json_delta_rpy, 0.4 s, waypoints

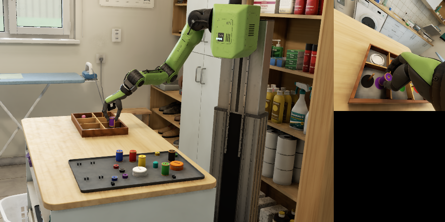R 427 -406 66, 2 -1 -100, 62 -78 2, 20, tips 16 28 124, 24 64 126, 6 61 126, -10 43 56. Base. Camera 1788 928 574, -78 -58 -24, -60 80 5

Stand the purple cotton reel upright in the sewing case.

{"arm": {"position": {"x": -0.5, "y": -0.2, "z": -16.5}, "rotation": {"roll": 0.0, "pitch": 0.0, "yaw": 2.5}, "grip": 0.05, "thumb": {"thumb_x": 0.0, "thumb_y": 11.0, "thumb_z": -3.0}, "index": {"index_x": -0.9, "index_y": -6.3, "index_z": -2.1}, "middle": {"middle_x": 0.0, "middle_y": -5.0, "middle_z": -3.0}, "ring": {"ring_x": 0.0, "ring_y": 0.0, "ring_z": -0.1}}}
